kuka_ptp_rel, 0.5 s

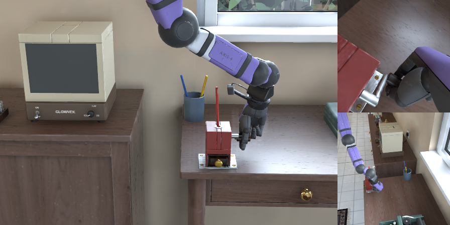R joints -20 16 51 -37 -65 -31, 320 209 39, -16 -41 -90, -1 91 -42, 0, tips 15 40 121, 18 50 119, 7 33 71, -8 29 65, -17 31 58. Torso joints 488. Base. Camera 157 -1135 655, -4 93 -36, 100 4 -1

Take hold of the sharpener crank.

PTP_REL {A1 7.73, A2 -3.19, A3 4.42, A4 -3.36, A5 -3.00, A6 -4.07}
SET_thumb({thumb_x 0.6, thumb_y 0.3, thumb_z -0.2})
SET_index({index_x 0.4, index_y -2.5, index_z -1.0})
